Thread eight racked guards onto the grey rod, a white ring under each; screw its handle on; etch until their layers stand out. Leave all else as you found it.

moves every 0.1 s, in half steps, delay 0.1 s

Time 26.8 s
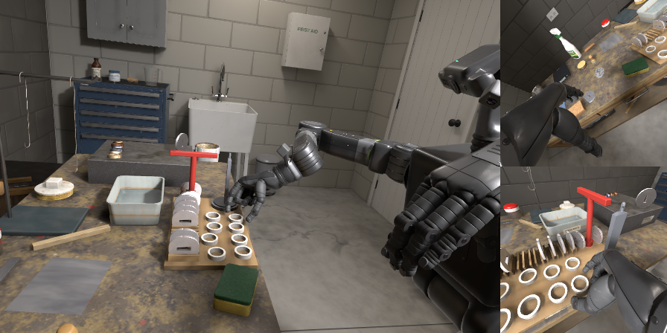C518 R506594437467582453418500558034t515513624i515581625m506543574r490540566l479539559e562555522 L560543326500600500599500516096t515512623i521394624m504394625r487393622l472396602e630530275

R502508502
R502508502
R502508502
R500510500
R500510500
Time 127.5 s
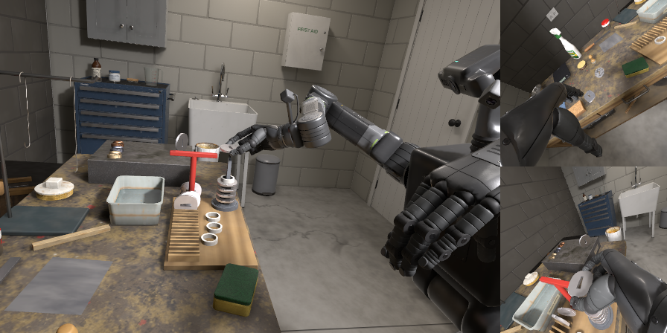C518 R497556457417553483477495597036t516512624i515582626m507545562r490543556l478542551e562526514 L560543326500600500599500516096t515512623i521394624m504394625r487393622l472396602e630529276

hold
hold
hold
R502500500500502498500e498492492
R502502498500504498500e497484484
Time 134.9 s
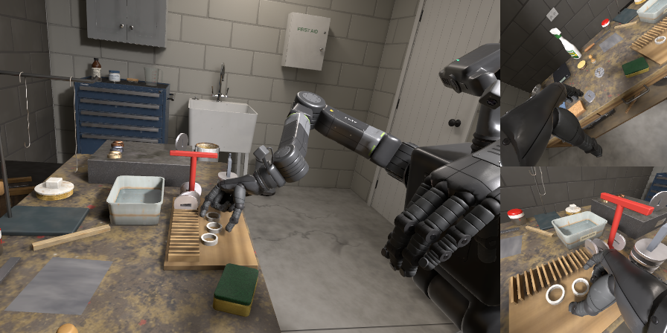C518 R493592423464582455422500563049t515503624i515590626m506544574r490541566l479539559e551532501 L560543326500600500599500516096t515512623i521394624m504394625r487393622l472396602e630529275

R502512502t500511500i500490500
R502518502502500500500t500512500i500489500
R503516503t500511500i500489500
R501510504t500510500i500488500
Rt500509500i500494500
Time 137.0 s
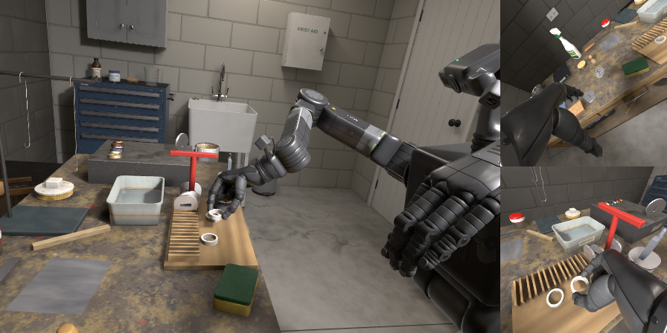C518 R493587424464582456422500563021t515520624i515568625m506545564r490542557l478541552e552529503 L560543326500600500599500516096t515512623i521394624m504394625r487393622l472396602e630529276

R519382539500494500500m500500502r500500502e554456543
R518382547500494500500
R515400560500494500500
R512418573500496500500
R506450593500496500500
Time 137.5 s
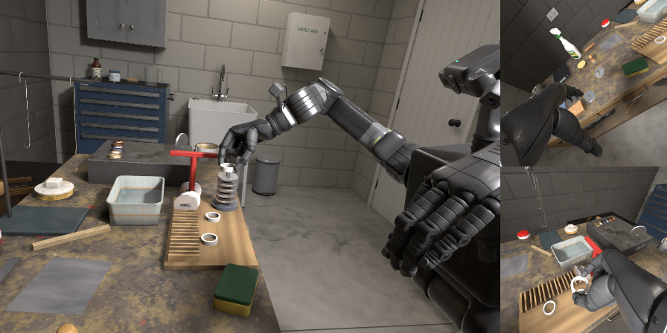C518 R497558436466582454419500559021t515521624i515568626m506544566r490542559l478541553e565520514 L560543326500600500599500516096t515512623i521394624m504394625r487393622l472396602e630529276

R504472602
R500494596
R500504576
R500508545500498500500
R501508522
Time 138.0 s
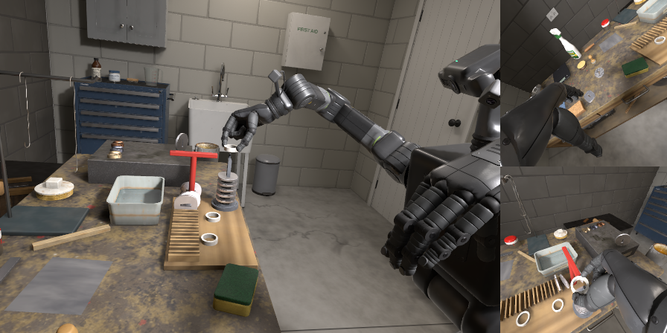C518 R496554456467582453418500557021t515521624i515568626m506544566r490542559l478541553e577528528 L560543326500600500599500516096t515512623i521394624m504394625r487393622l472396602e630529276

hold
hold
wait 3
R500500500
R502500498
hold
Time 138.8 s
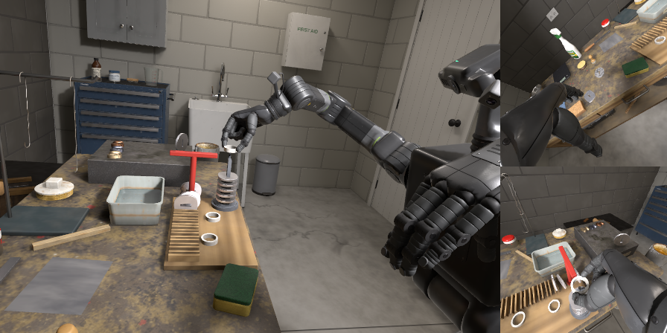C518 R496555458467582453418500557021t515521624i515568626m506544566r490542559l478541553e578530530 L560543326500600500599500516096t515512623i521394624m504394625r487393622l472396602e630529276

hold
hold
R500504500e504494501
R500510502
R500518502
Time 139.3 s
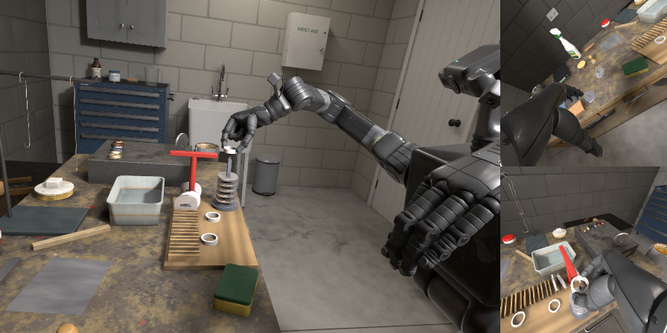C518 R496556458467582453418500557021t515521624i515568626m506544566r490542559l478541553e578530530 L560543326500600500599500516096t515512623i521394624m504394625r487393622l472396602e630529276

R500522502
R500524500
R502522500
R502524500
R502530502
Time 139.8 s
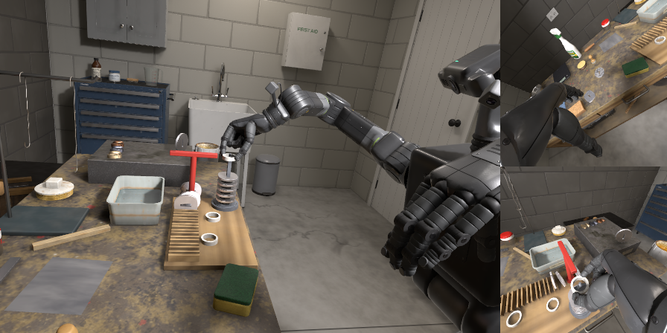C518 R496561458467582453418500557021t515521624i515568626m506544566r490542559l478541553e578531530 L560543326500600500599500516096t515512623i521394624m504394625r487393622l472396602e630529276

R500540502
R502548502
R502540500
R502526500
hold
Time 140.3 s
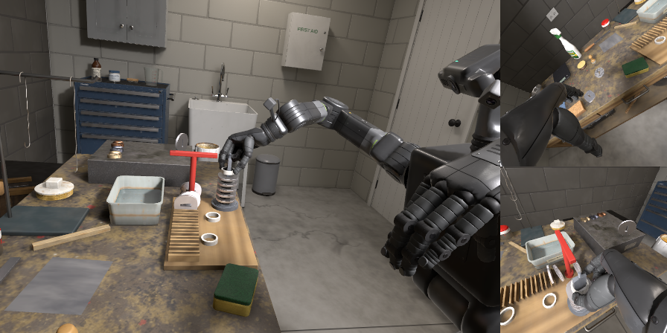C518 R496571458467582453418500557021t515521624i515568626m506544566r490542559l478541553e578535531 L560543326500600500599500516096t515512623i521394624m504394625r487393622l472396602e630529276

hold
R502498500
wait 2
R502498500500502500500t500503500i500497500
R502498500500506500500t501500500i500499500
R502500500500506500500t500499500i500501500
R502500500500506500500t500498500i500501500
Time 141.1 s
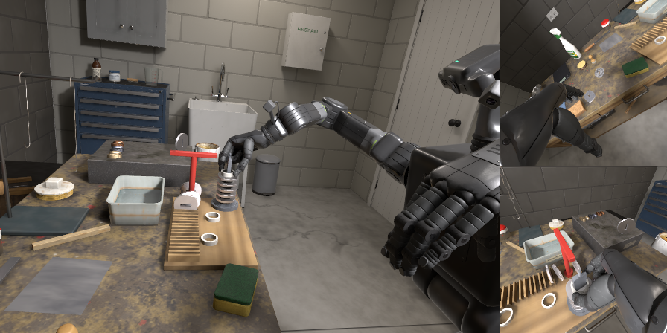C518 R496572458466582454419500559022t516520625i515569626m506544566r490542559l478541553e577535531 L560543326500600500599500516096t515512623i521394624m504394625r487393622l472396602e630529276

R502500500500506500500t500498500i500502500
R502498500500506500500t500497500i500503500
R502498500500506500500t500492500i500510500m500500502r500500502l500500502
R502496500500506500500t499488500i500514500r500498503
R502486500t499484500i500517500m500500506r500498504l501498503
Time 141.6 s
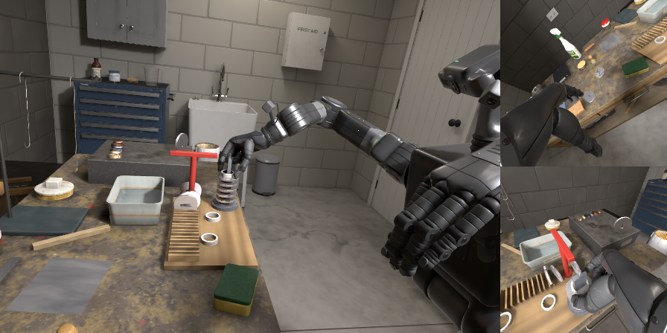C518 R496572458464582455422500563031t515514625i515576626m506544567r490542560l478541554e576535530 L560543326500600500599500516096t515512623i521394624m504394625r487393622l472396602e630529276

R502472502t500486500i500515500r500498503l501498503
R502448500t500493499i500509499m500499505r500500502e503480495
R502430498502498500500r500500502l500500502e504466491
R496424491510494498500l500500502
R492434483520488496500m500500501r500500502
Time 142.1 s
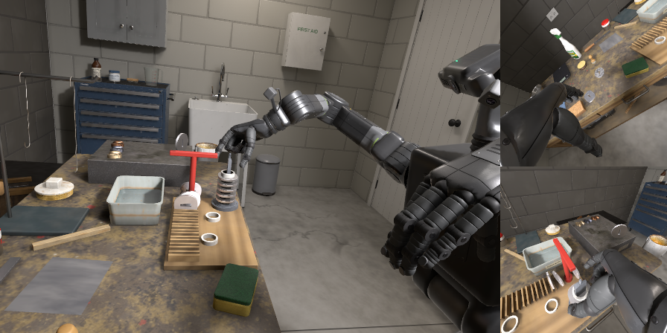C518 R496562458464583456422500563053t515500624i515593625m506543573r490540564l479539558e576531529 L560543326500600500599500516096t515512623i521394624m504394625r487393622l472396602e630529276

R487454470529480492500
R481470461537474490500
R480484455543470489500
R480490455545468488500
R480492455545468488500
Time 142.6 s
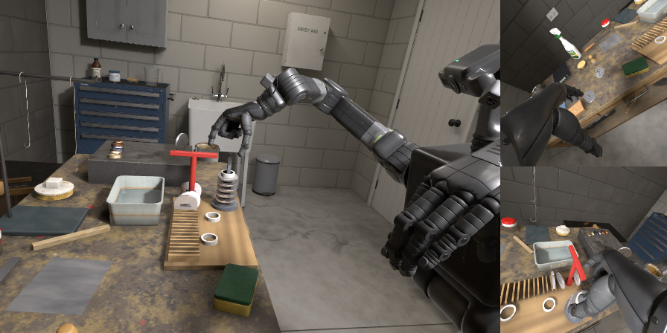C518 R493554450477594476411490545054t515500624i515594625m506543574r490540566l479539559e570520519 L560543326500600500599500516096t515512623i521394624m504394625r487393622l472396602e630529276

R478494456545470488500
R476502456545470488500
R473512461545468488500
R465532469545468488500e462488430
R458550474545468488500
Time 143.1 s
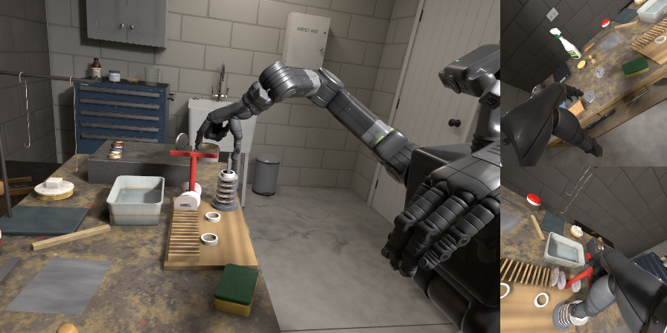C518 R488555441488599505403488519054t515500624i515594625m506543574r490540566l479539559e560513502 L560543326500600500599500516096t515512623i521394624m504394625r487393622l472396602e630529276

R451568482545468488500
R448578487545468488500
R451582490541472489500
R459578490533476493500
R472570494523484495500
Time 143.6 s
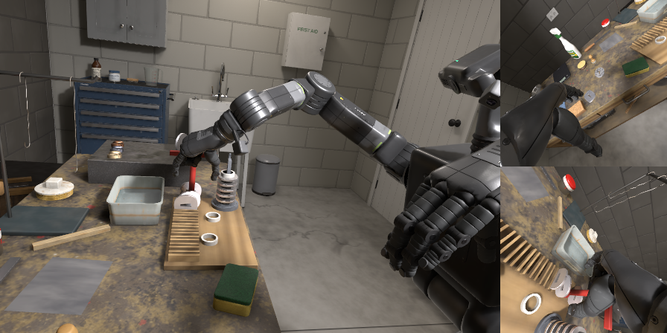C518 R475573437492591541401497488054t515500624i515594625m506543574r490540566l479539559e551517486 L560543326500600500599500516096t515512623i521394624m504394625r487393622l472396602e630529276

R485560499514490499500
R494542501
R500528502
hold
R502504502
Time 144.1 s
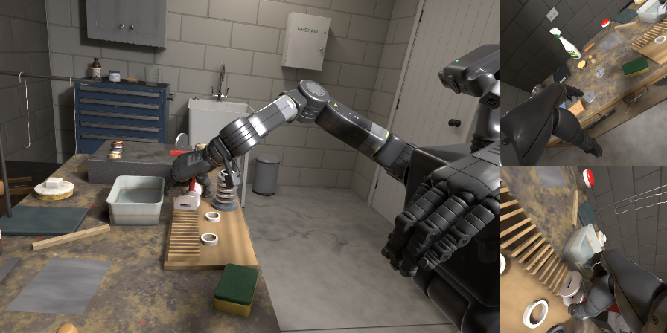C518 R472584437490587549402500481054t515500624i515594625m506543574r490540566l479539559e546523480 L560543326500600500599500516096t515512623i521394624m504394625r487393622l472396602e630529276

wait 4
R503496503
hold
hold
hold
R501512504t500505500i500496500
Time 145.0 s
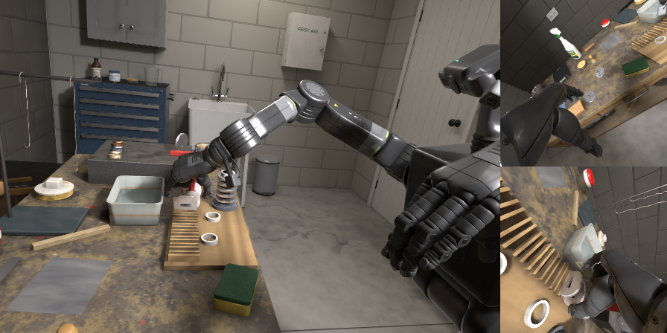C518 R472585437490587549402499481054t515500624i515594625m506543574r490540566l479539559e546523481 L560543326500600500599500516096t515512623i521394624m504394625r487393622l472396602e630529275

R501526504500500498500t500511500i500491500
R501536504502498498500t500515500i500487500
R498530502t500514500i500487500
R500520502t500512500i500488500
Rt502503500i501497500
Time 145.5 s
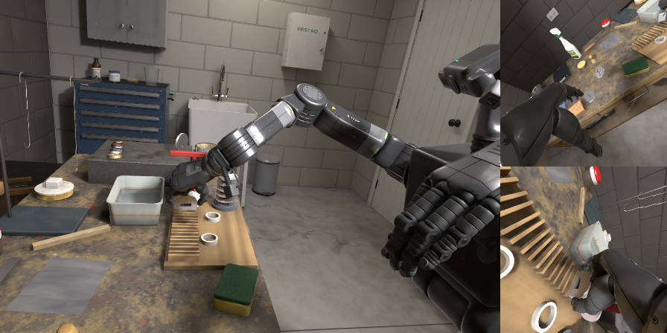C518 R472591437491587549402501481036t513511624i514582625m506543574r490540566l479539559e545525480 L560543326500600500599500516096t515512623i521394624m504394625r487393622l472396602e630529275

Rt503510500i502491500m500500497r500501498l500501498
Rt504517498i503484498r500500497l501500497
Rm500500497l501501497
Rt503520498i502482498m500500497r500500497l501501498
Ri501483498m500500497r500500497l501501498
Rm500500497l500500498
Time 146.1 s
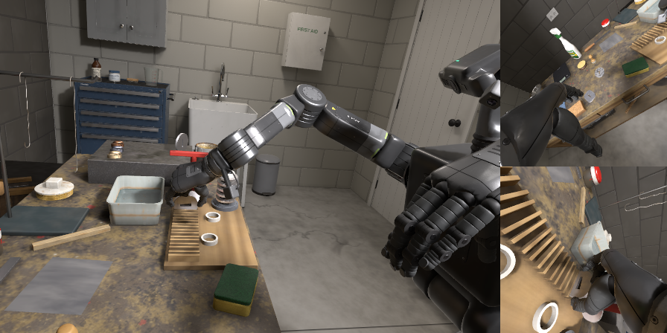C518 R472591437491586549402500481035t514512624i515581625m506544570r490540563l479540556e545526480 L560543326500600500599500516096t515512623i521394624m504394625r487393622l472396602e630529276

R500496502t502519498m500500497r500500497l500500498
R500486502
R503464503498502500500m500500497r500501497l500501498
R505440505495504503500
R511426506488510509500i502482498m500500497l500501498e519464514
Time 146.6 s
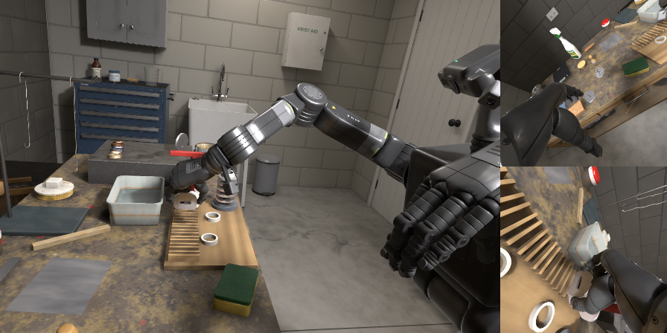C518 R471587437491587549402500481035t515512624i515581625m506544565r490540558l479541553e545525480 L560543326500600500599500516096t515512623i521394624m504394625r487393622l472396602e630529276

R518424508481516514500m500501498r500501499
R525434513472526520500
R530444514466530524500
R532452516463532526500r499501499
R532454516463534528500
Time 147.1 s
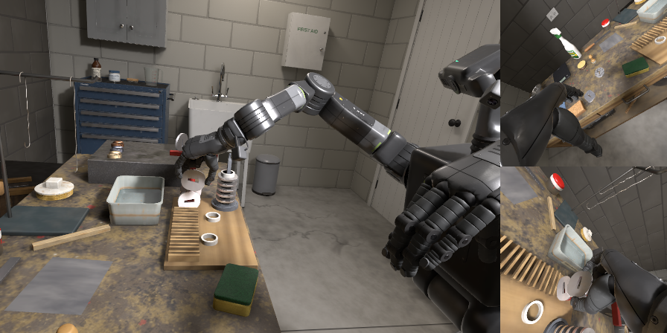C518 R476572439485594532401484500036t515512624i515581625m506545563r490541557l478541551e551517488 L560543326500600500599500516096t515512623i521394624m504394625r487393622l472396602e630529276

R534454515461534529500
R536456515461534527500
R536454515461534527500
R534456513463534526500
R534458513463534526500
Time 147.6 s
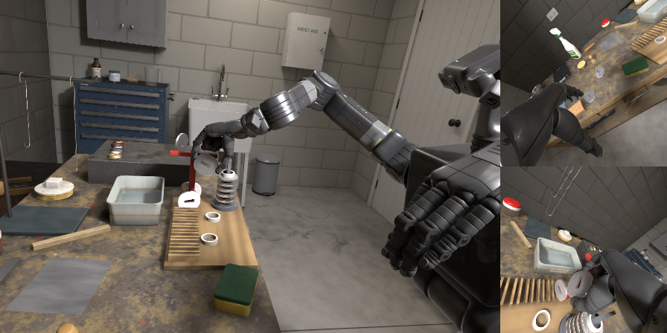C518 R483563441471595509410469532036t515512624i515581625m506545563r490542556l478541551e557515499 L560543326500600500599500516096t515512623i521394624m504394625r487393622l472396602e630529276

R536460515461534527500
R534464517461534527500
R531472522461534527500
R529486529461534527500
R528496533463534528500
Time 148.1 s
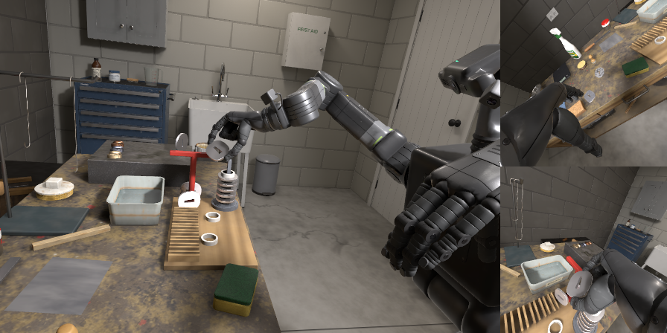C518 R490554445448585489434468568036t515512624i515581625m506545563r490542556l478541551e561516505 L560543326500600500599500516096t515512623i521394624m504394625r487393622l472396602e630529276

R526504537463534528500e510516527
R525506538463532526500e509518523
R525510538461534527500e505522522
R524512536461534527500e502522518
R521512530465530526500e499522513
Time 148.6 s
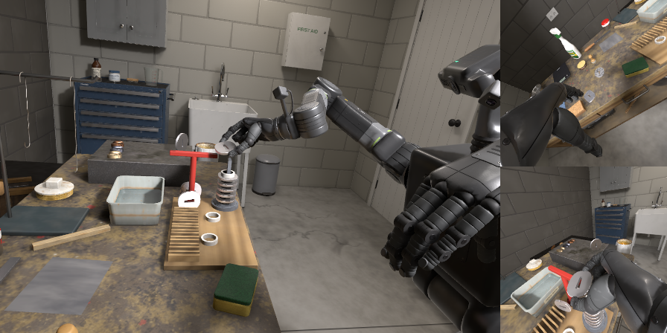C518 R494554452429568482459481589036t515512624i515581625m506545563r490542556l478541551e563520511 L560543326500600500599500516096t515512623i521394624m504394625r487393622l472396602e630529276

R518514525470526523500
R512512516479520515500
R506508509486512509500
R505504503493506506500
hold
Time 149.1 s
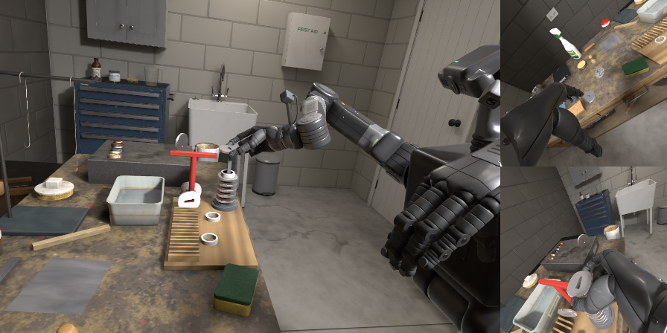C518 R497557457415551484480498598036t515512624i515581625m506545563r490542556l478541551e562524513 L560543326500600500599500516096t515512623i521394624m504394625r487393622l472396602e630529276

hold
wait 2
R502500500500502500500
R503502497498504502500
R505508497498504502500
R505512497499504504500e493492487
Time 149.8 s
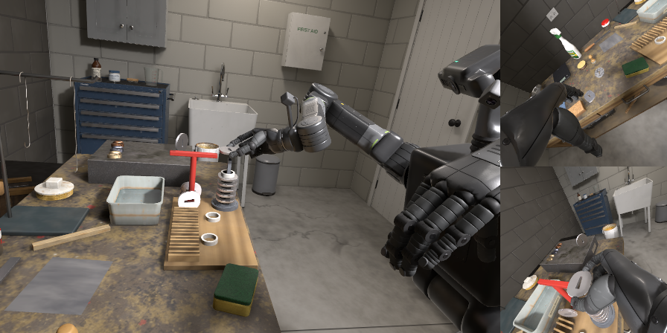C518 R497558457414550485482498598036t515512624i515581625m506545563r490542556l478541551e561525512 L560543326500600500599500516096t515512623i521394624m504394625r487393622l472396602e630529276

R504518499e496490489
R504520501e498490492
R503520503e497500495
R501512504
R502506502
